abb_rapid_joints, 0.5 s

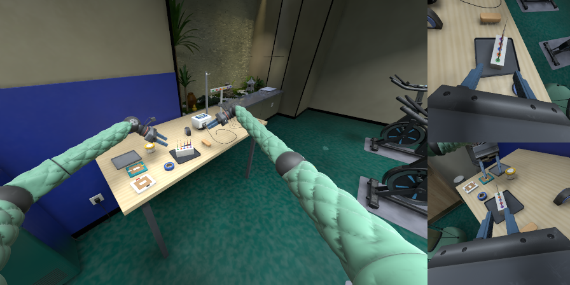R joints 72 7 -47 44 108 -88 104, 1007 80 997, -26 84 -48, 96 29 -1, 25. L joints 59 54 -54 85 105 -65 130, 910 353 930, 27 -68 -68, -93 -37 0, 66. Torso joints 629. Camera 156 9 1410, 84 4 -53, 5 -100 0
T_ROB_R: MoveAbsJ [71.6,7.3,-47.4,44.2,108.0,-88.4,104.0], vmax, fine, tool0;
T_ROB_R: g_MoveTo 24.8;
T_ROB_L: MoveAbsJ [59.0,53.9,-53.6,85.1,105.4,-64.8,130.1], vmax, fine, tool0;
T_ROB_L: g_MoveTo 65.9;
Set_torso [629.5];

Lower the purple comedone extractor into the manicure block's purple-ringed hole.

Stop;
